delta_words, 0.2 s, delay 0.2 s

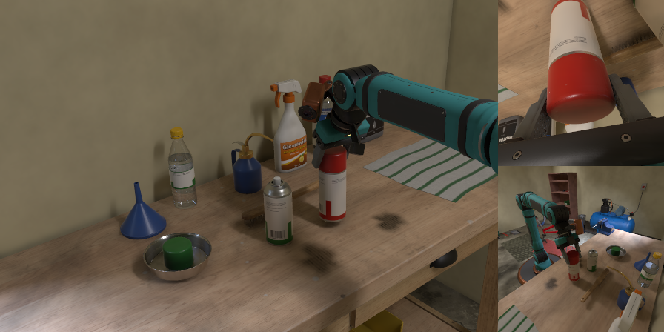R 156 536 1150, -19 88 43, -91 1 -41, 65. Camera 707, -3 43 90, 100 6 0

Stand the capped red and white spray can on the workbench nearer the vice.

R left 9 up 45 near 53 ccw 7 close 14
